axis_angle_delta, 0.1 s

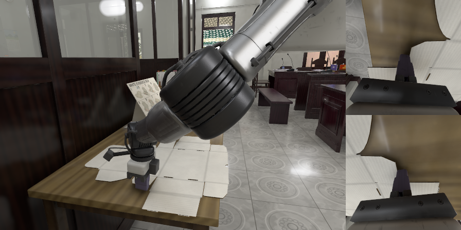R 458 -183 803, 10 9 -99, 4 -100 -8, 0. L 458 225 802, 10 -8 -99, -4 -100 8, 0. Base. Camera 225 758 1172, 23 -94 -26, -97 -23 -3

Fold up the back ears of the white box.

right position: -0.1 0.8 1.4; rotation: 0.93 -0.33 -0.18 8.3
left position: -0.1 -0.7 1.4; rotation: -0.92 -0.34 0.19 8.0; gripper: 0.1
